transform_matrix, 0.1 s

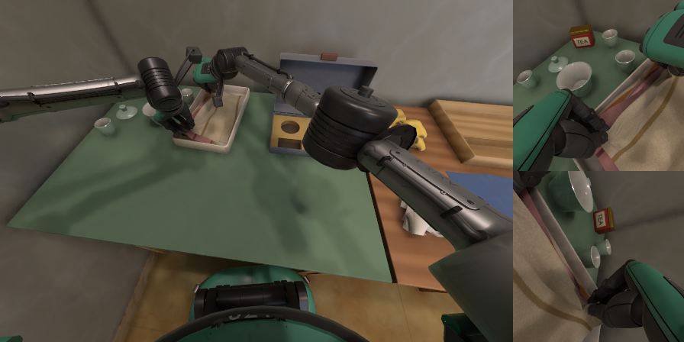R 767 111 54, 56 -5 -83, 29 95 14, 0, tips 16 42 125, 21 53 126, 4 50 125, -13 47 121, -28 49 109. L 595 162 54, 19 -27 -94, -61 -78 10, 0, tips 16 -45 123, 23 -54 127, 6 -41 122, -13 -47 121, -28 -49 109. Base. Head -4 44. Camera 182 -5 422, 53 -5 -85, -7 -100 2
right matrix: -0.778 0.294 0.555 0.767 0.319 0.946 -0.054 0.111 -0.541 0.135 -0.830 0.054; gripper: 0.000; thumb: 0.016 0.042 0.125; index: 0.021 0.053 0.126; middle: 0.004 0.050 0.125; ring: -0.013 0.047 0.121; little: -0.028 0.049 0.109
left matrix: 0.766 -0.614 0.188 0.595 -0.560 -0.782 -0.273 0.162 0.315 0.104 -0.943 0.054; gripper: 0.000; thumb: 0.016 -0.045 0.123; index: 0.023 -0.054 0.127; middle: 0.006 -0.041 0.122; ring: -0.013 -0.047 0.121; little: -0.028 -0.049 0.109
base: 0.000 0.000 0.000
head: -0.069 0.768

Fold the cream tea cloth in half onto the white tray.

right matrix: -0.778 0.294 0.555 0.766 0.319 0.946 -0.054 0.113 -0.541 0.136 -0.830 0.053; thumb: 0.019 0.069 0.111; index: 0.019 0.038 0.119; middle: 0.004 0.047 0.122; ring: -0.013 0.053 0.122; little: -0.029 0.054 0.110
left matrix: 0.764 -0.620 0.177 0.597 -0.567 -0.777 -0.274 0.164 0.308 0.109 -0.945 0.054; thumb: 0.018 -0.067 0.111; index: 0.020 -0.036 0.119; middle: 0.005 -0.044 0.122; ring: -0.014 -0.053 0.122; little: -0.029 -0.054 0.110
head: -0.066 0.768
